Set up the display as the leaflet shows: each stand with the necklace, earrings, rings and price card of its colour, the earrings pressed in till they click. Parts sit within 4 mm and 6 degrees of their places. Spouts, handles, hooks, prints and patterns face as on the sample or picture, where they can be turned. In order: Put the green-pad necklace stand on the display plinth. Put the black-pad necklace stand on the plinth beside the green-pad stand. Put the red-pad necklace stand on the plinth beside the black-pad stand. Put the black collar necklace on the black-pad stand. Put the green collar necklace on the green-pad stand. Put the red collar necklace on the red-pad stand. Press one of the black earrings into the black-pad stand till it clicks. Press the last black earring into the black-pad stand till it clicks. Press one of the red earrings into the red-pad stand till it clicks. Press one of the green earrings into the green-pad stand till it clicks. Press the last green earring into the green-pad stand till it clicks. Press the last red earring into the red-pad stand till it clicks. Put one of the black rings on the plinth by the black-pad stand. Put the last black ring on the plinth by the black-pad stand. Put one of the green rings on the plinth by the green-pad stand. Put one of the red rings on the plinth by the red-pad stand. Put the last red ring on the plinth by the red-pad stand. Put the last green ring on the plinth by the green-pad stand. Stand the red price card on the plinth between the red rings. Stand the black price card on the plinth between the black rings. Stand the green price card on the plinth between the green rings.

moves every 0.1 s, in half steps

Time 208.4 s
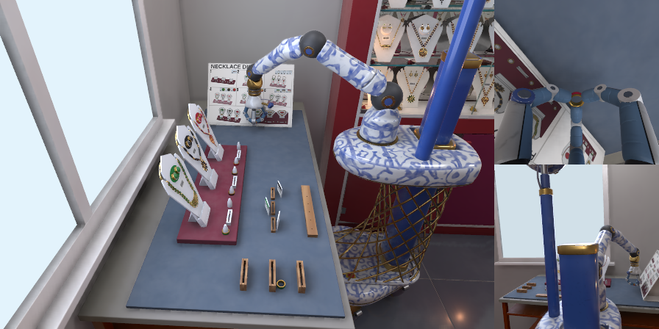C534 R507675603500600500408500460017t500483632i515508632m486507632e561573556

R476434432500524500500
R472444416499530498500
R469456411499534498500e500486436
R468474407500534500500e498494435
R465488402498534501500e495502439
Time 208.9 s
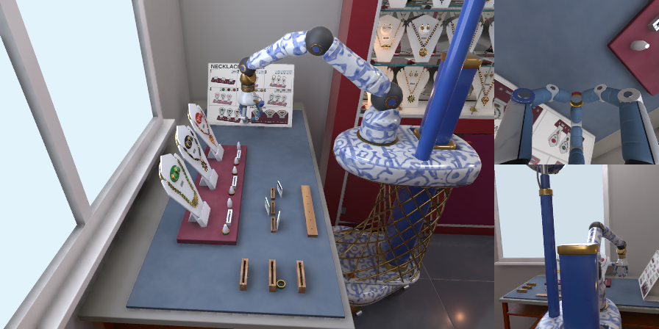C534 R499663579500600501401500488017t500483632i515508632m486507632e562567540

R465504402498536501500e490510443
R464514402500536500500
R466524408500534500500
R469528415500530500500
R478526435500524500500
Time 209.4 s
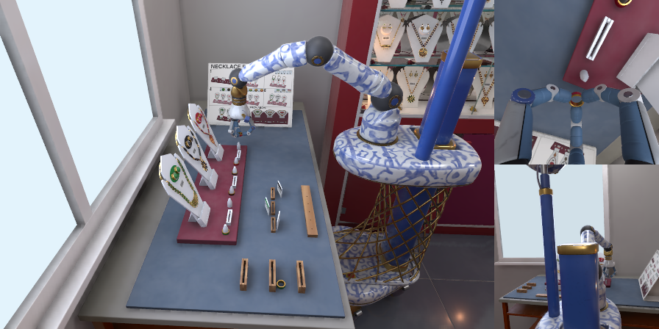C534 R491668554500600501402500519017t500483632i515508632m486507632e560572526

R485518456498516501500
R493508479
hold
hold
hold
R502514504495500502500
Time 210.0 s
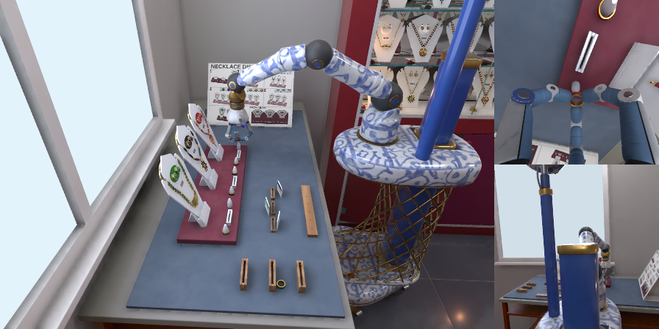C534 R489670550500600500403500524017t500483632i515508632m486507632e559574523

R502530505491500504500
R502538504
R503538501
R499534498i493495495
R500526500
